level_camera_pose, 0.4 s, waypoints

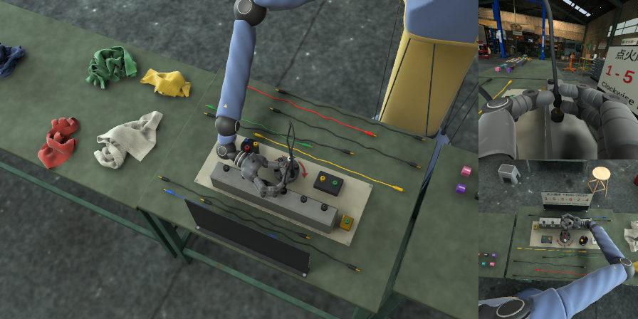R 13 1612 738, 81 8 -58, -58 -4 -81, 7, tips 0 -18 159, 15 10 160, -15 15 160. Base. Camera 2623, -8 88 47, 100 9 0
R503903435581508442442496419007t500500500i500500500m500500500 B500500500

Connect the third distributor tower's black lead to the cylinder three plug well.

R504903434581508442442496419000t500508495i500492496m500494497
